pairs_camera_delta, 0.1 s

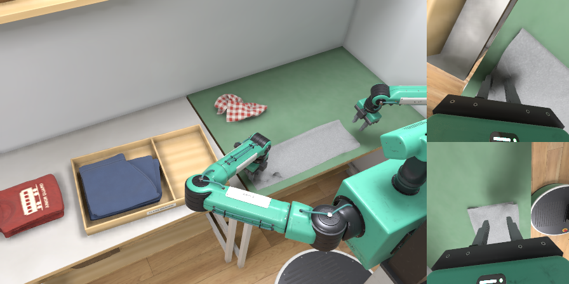R 657 -79 1765, -12 55 83, 44 78 -45, 40. L 175 141 1681, -2 64 77, 64 -58 50, 31. Base. Camera 2166, 3 -64 -76

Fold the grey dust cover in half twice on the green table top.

R: position x=+0 y=+0 z=+0 | L: position x=-1 y=+3 z=-1 rotation rx=-0.2 ry=-0.1 rz=+0.0 grip=-5
